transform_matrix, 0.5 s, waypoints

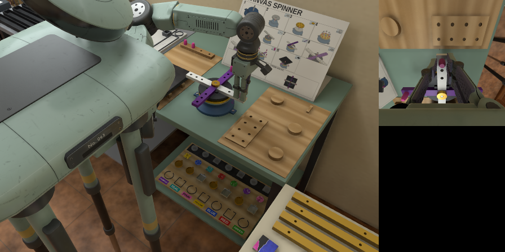R 595 -144 104, 0 0 -100, -100 1 0, 22. Base. Camera -212 -548 836, 55 44 -71, 61 -79 -1
matrix: -0.006 -1.000 0.002 0.595 -1.000 0.006 -0.001 -0.144 0.001 -0.002 -1.000 0.104; gripper: 0.022
base: 0.000 0.000 0.000

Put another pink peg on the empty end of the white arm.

matrix: -0.006 -1.000 0.002 0.601 -1.000 0.006 0.001 -0.134 -0.001 -0.002 -1.000 0.134
